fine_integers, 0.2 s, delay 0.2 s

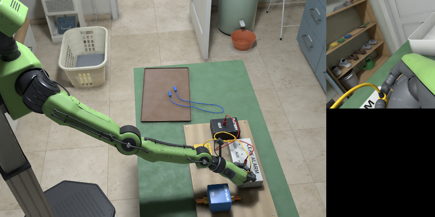R 626 -674 68, 81 -5 -58, -8 -100 -3, 0, tips 19 36 104, 19 56 107, 6 45 63, -10 43 55. Base. Camera -134 -1194 1336, 39 57 -72, 80 -59 -3
62622,-67380,6795,27834,-1399,14285,0,1864,3594,10422,1906,5591,10697,641,4477,6286,-998,4277,5547,0,0,0

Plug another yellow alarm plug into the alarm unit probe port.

62447,-67150,5398,27996,-1514,14139,0,2086,5426,9458,2297,3709,9436,642,4402,6342,-995,4264,5569,-8,0,3
